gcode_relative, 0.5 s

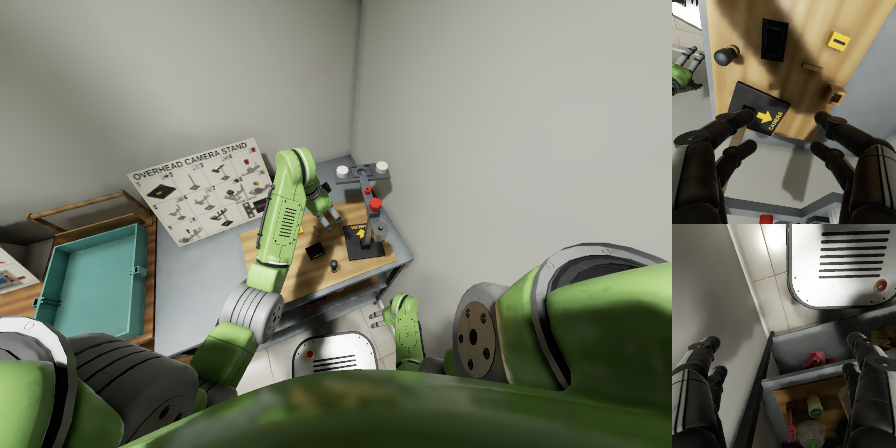R 216 -249 647, 0 0 -100, 0 100 0, 126, tips 18 -74 147, 18 74 147, -18 74 147, -18 -74 147. L 493 -27 1071, 14 -24 -96, 89 46 2, 61, tips 19 39 147, 18 -38 146, -18 -38 146, -18 38 146. Base. Head -7 59. Camera 99 -9 1660, 51 -7 -85, -13 -99 0

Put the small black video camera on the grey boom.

T2 G91 G1 X-42.1 Y55.8 Z-82.0 A2.5 B2.2 C-6.1 S61.1
